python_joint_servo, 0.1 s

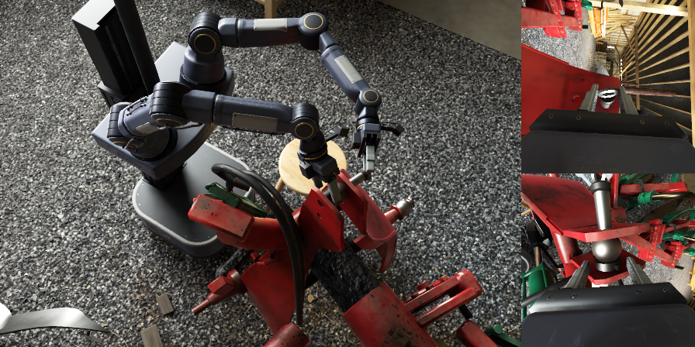R joints -24 44 -2 59 139 -66 -36, 662 -103 1159, 46 -18 -87, 80 -34 50, 67. L joints 27 77 70 60 6 33 -2, 728 16 1135, 46 -89 1, -1 1 100, 36. Torso joints 565. Camera 830 -646 2349, -26 37 -89, 85 53 -2
right.servo_j([-0.420, 0.763, -0.030, 1.028, 2.430, -1.149, -0.623])
right.gripper.move(0.067)
left.servo_j([0.477, 1.341, 1.219, 1.046, 0.106, 0.576, -0.032])
left.gripper.move(0.036)
torso.move(0.565)

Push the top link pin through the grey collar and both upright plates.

right.servo_j([-0.467, 0.725, -0.050, 1.018, 2.453, -1.206, -0.633])
left.servo_j([0.475, 1.342, 1.218, 1.048, 0.106, 0.574, -0.030])
left.gripper.move(0.000)
